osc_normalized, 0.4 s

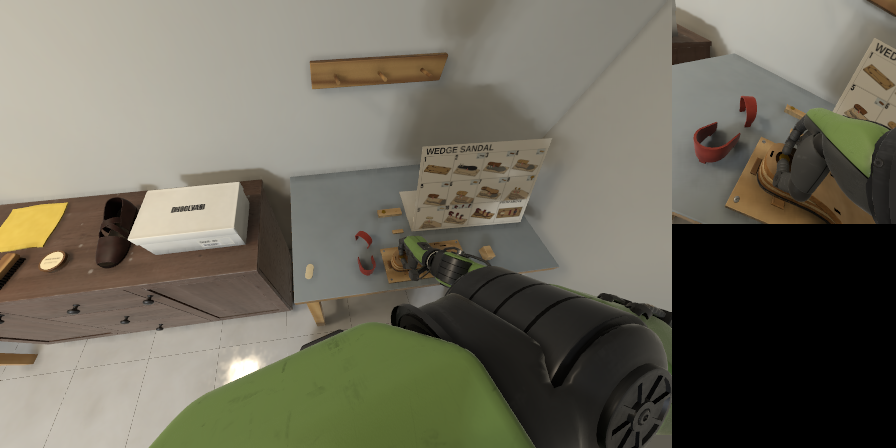R 303 -330 56, 10 14 -99, 95 -29 6, 2, tips 18 34 106, 19 58 108, 7 44 64, -10 43 57. Base. Head -22 58. Camera 114 -26 723, 49 -20 -85, -38 -93 0

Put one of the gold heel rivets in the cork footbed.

[0.000, 0.000, 0.000, 0.000, 0.000, 0.000, 0.92, 0.003, -0.033, 0.009, -0.005, 0.041, 0.020, 0.000, 0.000, 0.000, 0.000, 0.000, 0.000, 0.000, 0.000, 0.000, 0.000, 0.000]
